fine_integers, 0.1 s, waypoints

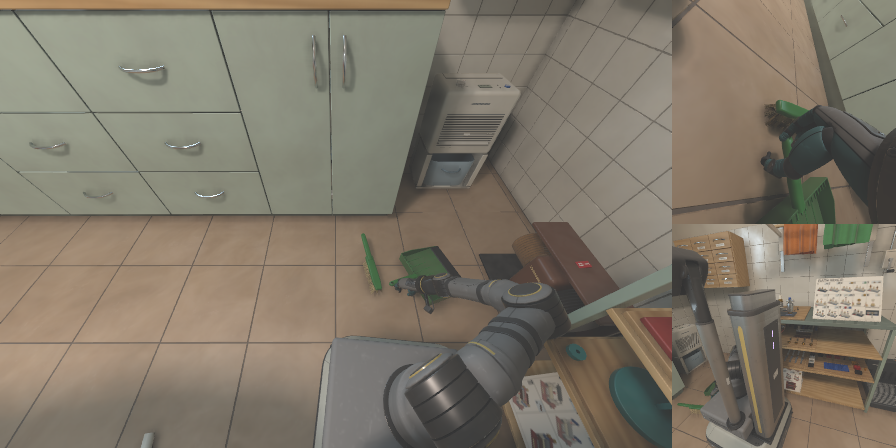R 450 -63 83, 10 -8 -99, 45 89 -2, 20, tips 12 17 104, 13 62 105, 5 37 62. Base. Camera 16 165 1005, 63 6 -77, 9 -100 0
45010,-6314,8281,6925,29415,-810,1979,1223,1682,10444,1289,6169,10513,507,3672,6232,0,0,0

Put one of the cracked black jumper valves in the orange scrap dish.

45464,-6875,9081,11913,30596,604,1933,1233,1658,10446,1273,6120,10508,503,3664,6233,12,12,9
